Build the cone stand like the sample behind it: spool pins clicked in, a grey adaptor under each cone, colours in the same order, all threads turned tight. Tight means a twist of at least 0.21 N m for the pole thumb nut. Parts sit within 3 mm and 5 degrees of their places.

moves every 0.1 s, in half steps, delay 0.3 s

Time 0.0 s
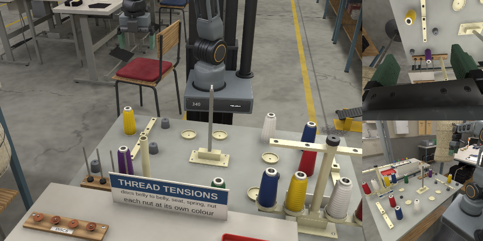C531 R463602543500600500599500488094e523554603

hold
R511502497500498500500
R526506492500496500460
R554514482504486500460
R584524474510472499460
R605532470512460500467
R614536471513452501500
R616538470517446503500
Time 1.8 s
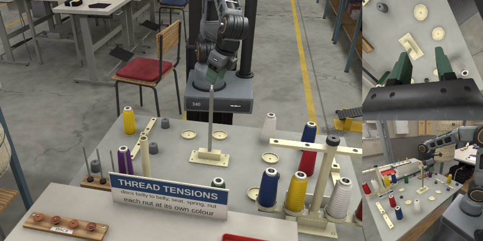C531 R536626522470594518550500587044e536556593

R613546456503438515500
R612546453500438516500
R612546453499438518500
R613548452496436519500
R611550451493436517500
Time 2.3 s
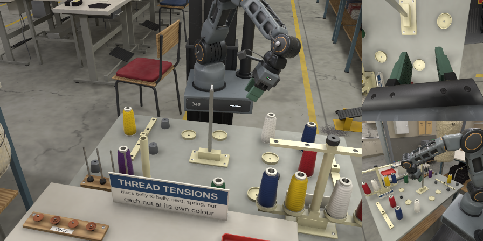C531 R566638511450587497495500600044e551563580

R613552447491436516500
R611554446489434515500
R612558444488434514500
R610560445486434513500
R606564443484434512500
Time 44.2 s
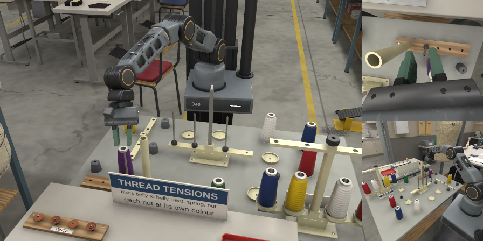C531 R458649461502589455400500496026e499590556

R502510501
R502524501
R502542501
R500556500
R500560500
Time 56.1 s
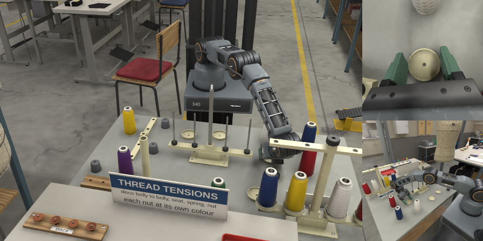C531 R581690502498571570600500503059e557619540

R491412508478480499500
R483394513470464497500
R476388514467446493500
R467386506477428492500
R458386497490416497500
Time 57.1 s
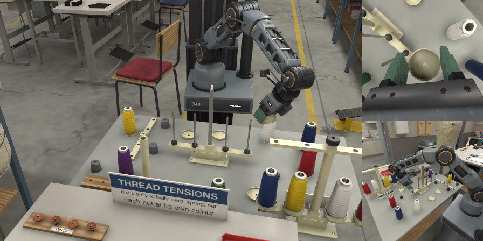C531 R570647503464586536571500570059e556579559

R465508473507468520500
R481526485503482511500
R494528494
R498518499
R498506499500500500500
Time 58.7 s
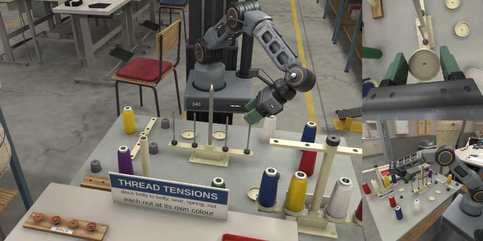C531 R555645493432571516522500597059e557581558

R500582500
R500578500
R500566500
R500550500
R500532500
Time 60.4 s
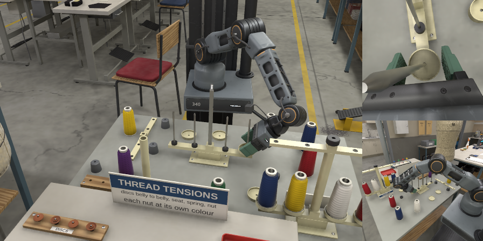C531 R555675493432571516522500597064e560593551

R540456463500480500500
R531476442500462500500
R514506411500438500500
R497528388500416500500
R477544379500406500500
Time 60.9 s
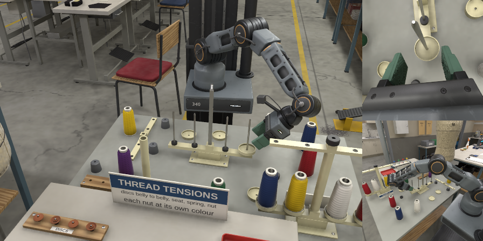C531 R565664487430571508512500599064e564594552

R465556383499406502500
R466564407497424501500
R473566434498448499500
R484556463498470499500
R493542484
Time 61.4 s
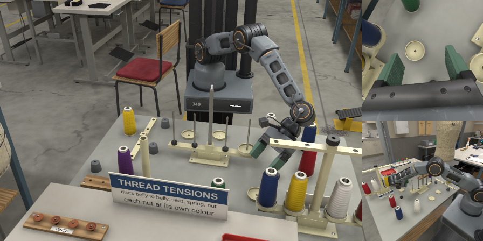C531 R561673458443571459441499581076e560598547

R498522496500496500500
R498508499
hold
hold
R500512500
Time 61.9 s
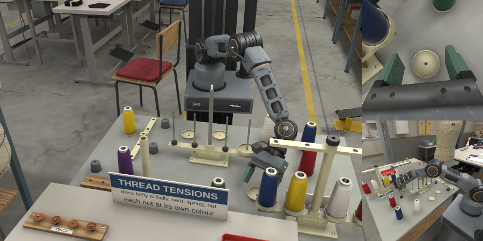C531 R559684451452571448427500568076e558603544

R500524500
R500528500
R500522500
R500514500
R500506500
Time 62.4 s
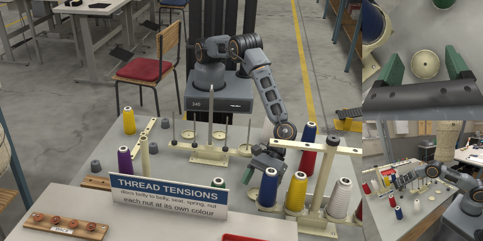C531 R558687451452571448427500568076e558606543

hold
R500500500500500500480
hold
hold
hold
hold
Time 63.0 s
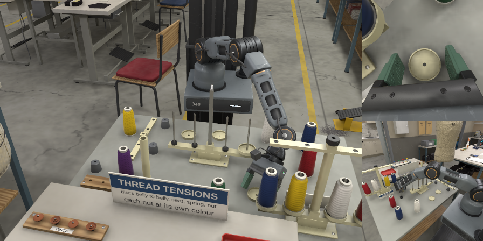C531 R558690451452571448427500568076e558607543

hold
hold
hold
R500480500
R498458503
R494424515501504498500
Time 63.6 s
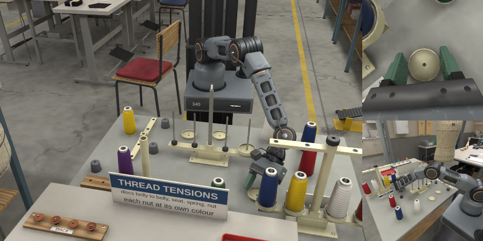C531 R558690451452571448427500568058e558607543

R488400530502508497500
R482388547502512497500
R476388562504516498500
R472394574504518498500
R468398581503518499500
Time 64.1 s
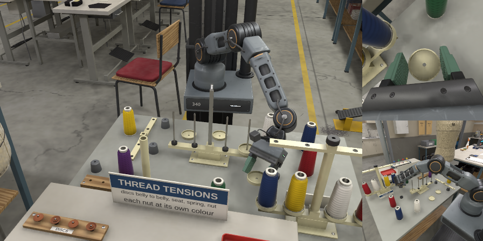C531 R557672455451572450429501570058e556595548

R464406588502516501500
R461414593500516500500
R454426593499514502500
R449442589500512504500
R455474571500510504500
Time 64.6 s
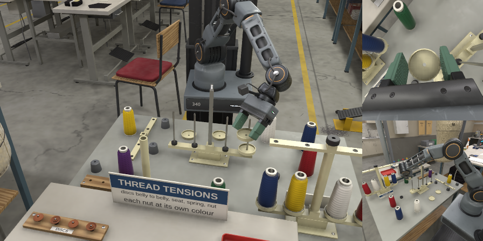C531 R547643478445573459441501581058e549568570

R465502549498506503500
R480522528
R491528511
R497520501502502501500
R498508499
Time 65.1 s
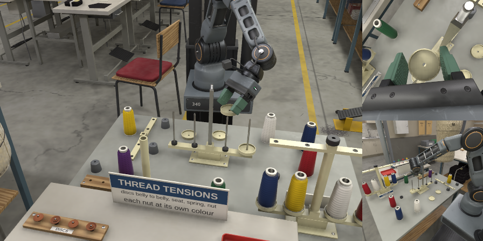C531 R537638495441571462446501584058e543560583

hold
hold
R502506501
R501512503
R499518502
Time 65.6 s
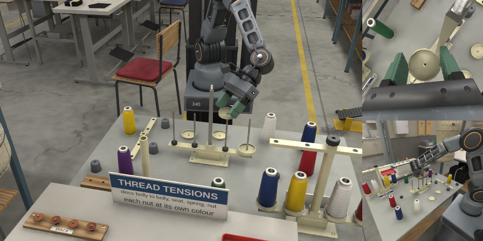C531 R537640495440571463447500585058e543560582

R500526500
R500542500
R500556500
R498568499
R498578499
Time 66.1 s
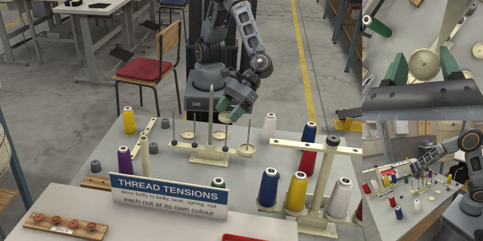C531 R537647495440571463447500585058e544562579

R500580500
R500576500
R500564500
R500550500
R500530500
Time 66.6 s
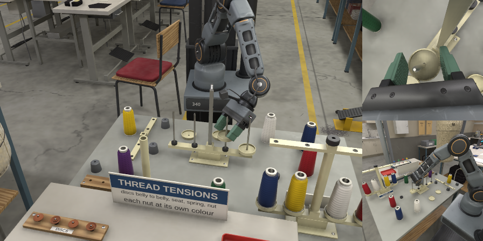C531 R537667495440571463447500585058e548569568

R502516501500500500506
R500506500
R500502500
hold
hold
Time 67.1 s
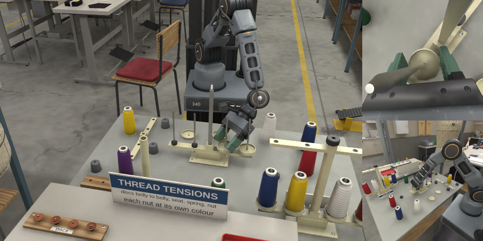C531 R537675495440571463447500585059e550573564

hold
R509488508
R522474515
R528462523
R525456533500500500512
R508464558501504498500
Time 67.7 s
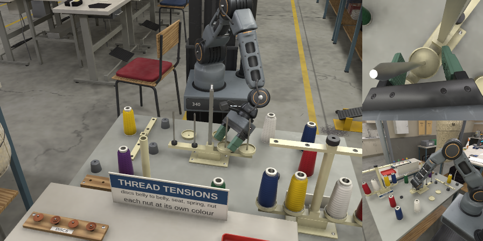C531 R538673496440571463447500585064e550572565

R491476585501510498500
R473494607502516497500
R464506620502524497500
R464514620502538497500
R471518608501552498500
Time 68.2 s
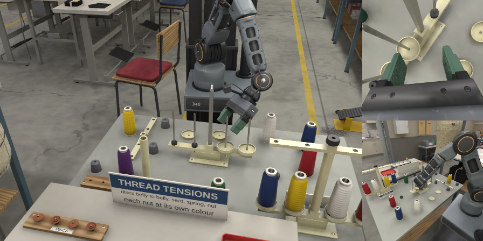C531 R540665515439572467453500588076e548562580

R481522581502572501500
R493526553502588501500
R505532524502600501500
R511536504502600504500
R514546492502586504500
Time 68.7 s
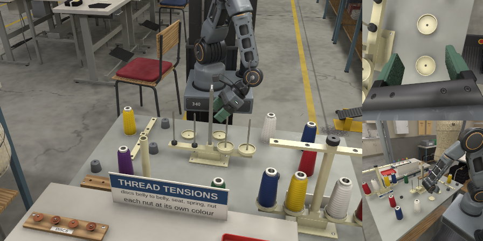C531 R533669539432573503505500600076e548562580

R514554487501564503500
R508550491502536501500
R503538495500514500500
R500520500
R500506500500500500500
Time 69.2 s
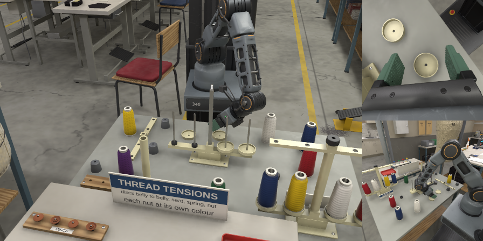C531 R536682538448571548567500574076e549576560

R500500500
hold
R500500500
R500510500
R500522500
R500528500
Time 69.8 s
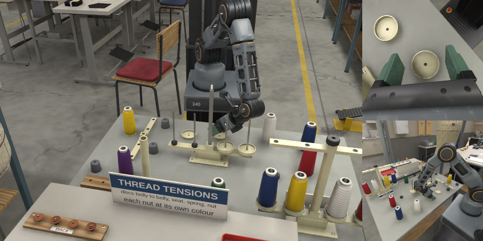C531 R536684538448571548568500573076e549577558

R500524500
R500514500
hold
hold
R500500500500500500480
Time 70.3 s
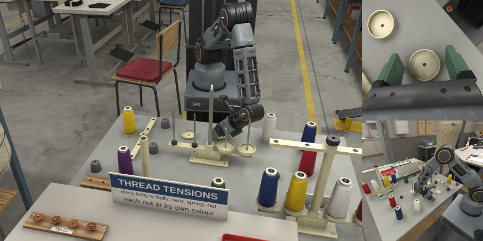C531 R536690538448571548568500573076e550581555

hold
hold
hold
hold
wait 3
R500500500500500500496
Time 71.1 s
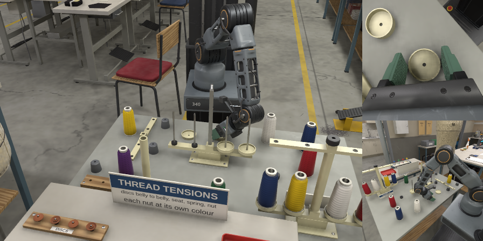C531 R537690538448571548568500573059e550581555

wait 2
R500482500
R497462501499502497500
R488438500490514490500
R477418500479530484500
R460406498467552477500
R445406492459570474500
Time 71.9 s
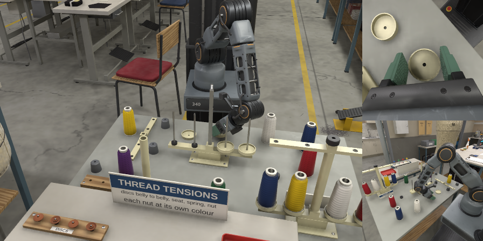C531 R536682538452574548571500570059e547575560

R437408478462582483500
R433410464473588491500
R435416449490592497500
R440422436505596499500
R451428424522596494500
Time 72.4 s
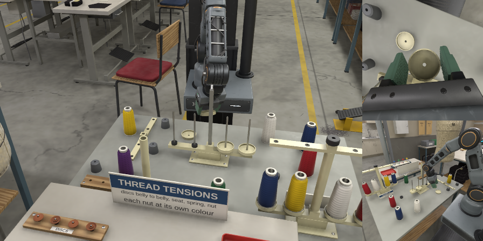C531 R521657533495593537599500512059e530559582

R468434419531590486500
R490446421533580478500
R512460426531568474500
R524484442526552475500
R526508459518534480500
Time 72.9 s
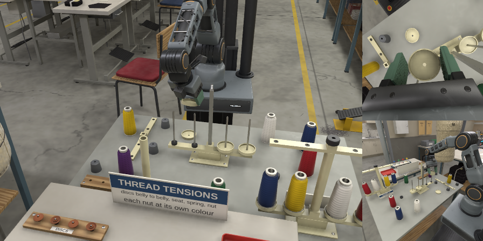C531 R510639516532586540579499439059e520565573

R517524478510518487500
R509528492
R504520498501502498500
hold
hold
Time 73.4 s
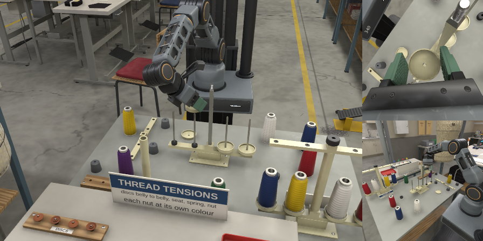C531 R515639505560571537553500415059e513576561

hold
R500506500
R500512500
R500520500
R500526500
R500538500
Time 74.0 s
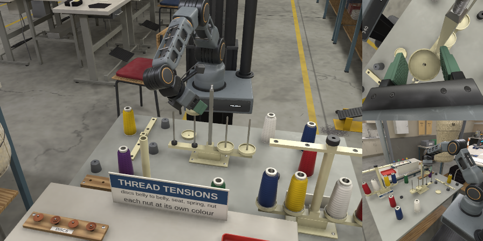C531 R515641505560570537553500415059e513577561

R498554499
R498570499
R500578500
R500580500
R500578500
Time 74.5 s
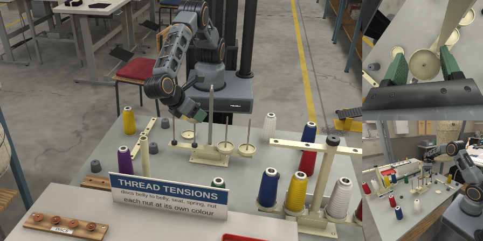C531 R515650505560570538553500415059e512579558

R500566500
R500550500
R500532500
R500518500500500500510
R500506500500500500505
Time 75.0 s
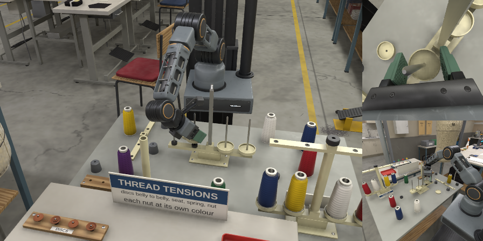C531 R515671505560570538553500415059e509589551

hold
hold
R500500500
hold
hold
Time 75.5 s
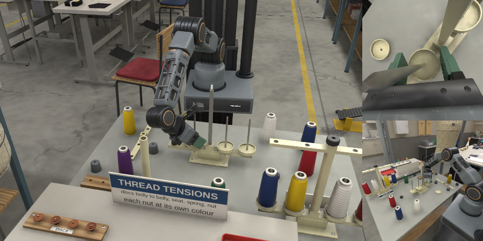C531 R515675505560570538553500415064e509590551

hold
R490488494
R478472485
R472458477
R475448467499500502512
R492440442498496503500
R511436421497494505500
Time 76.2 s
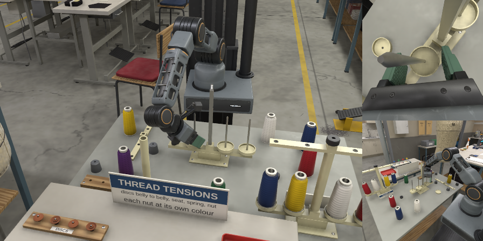C531 R512671502560570538553500415064e508591551

R522438421496496507500
R521440438494498506500
R507440476494502506500
R492440514497508505500
R477442556497516505500
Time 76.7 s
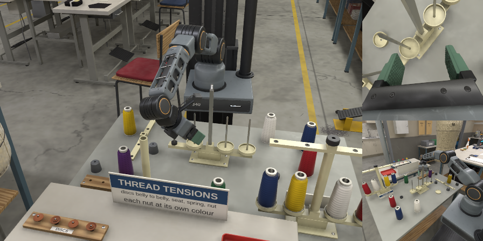C531 R513655486556574537555500417076e511599545

R471452587498520503500
R471470608499522502500
R475492617500522500500
R484520617501522498500
R494548612502522497500
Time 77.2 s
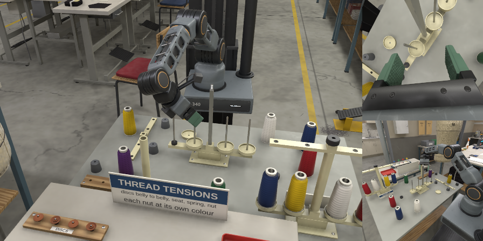C531 R508640497556578528545500411076e511577562

R504576597503520495500
R512596583503518495500
R517608567502514492500
R518612554502512492500
R517610539502510492500
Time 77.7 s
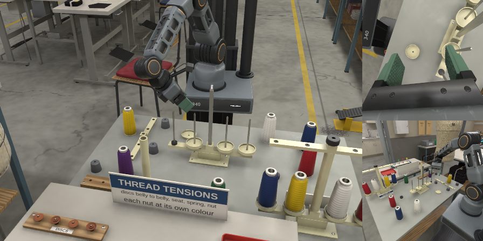C531 R506652526563576517526500403076e510565577

R514598529501506494500
R509574517
R505546507500502500500
R502520501
R500506500
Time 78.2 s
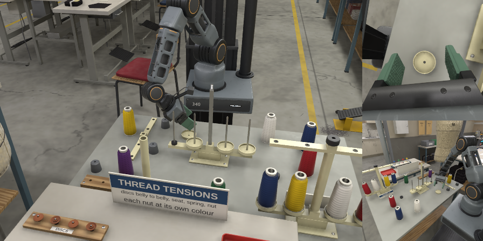C531 R511680538570571512517500401076e502574569

hold
hold
R500510500
R500522500
R500526500
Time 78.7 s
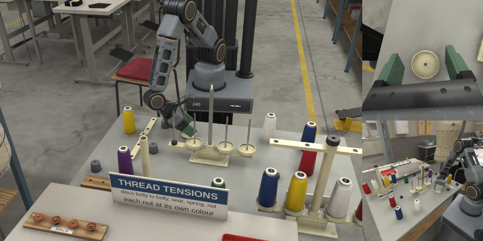C531 R511684538570571511516500401076e501576568

R500522500
R500514500
hold
hold
R500498500500500500480
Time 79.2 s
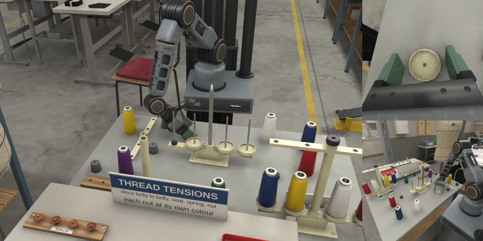C531 R511690538570571511516500401076e499579565

hold
hold
hold
hold
hold
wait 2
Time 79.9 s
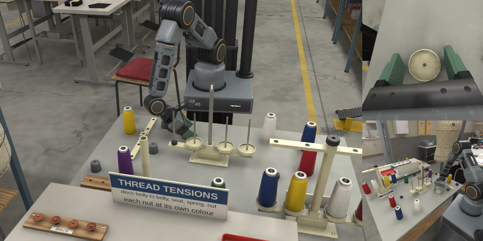C531 R511689538570571511516500401062e499579565

R500500500500500500497
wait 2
R500484500
R498464499
R498432492500504500500
R494406483501508498500
R492392470501512498500
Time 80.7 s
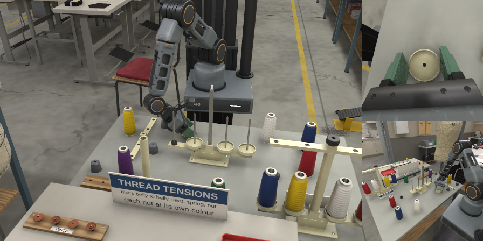C531 R511686538570571511516500401058e500577567

R489388459501514498500
R485388450501518498500
R482390443501520498500
R477396436499522497500
R471404430498524499500
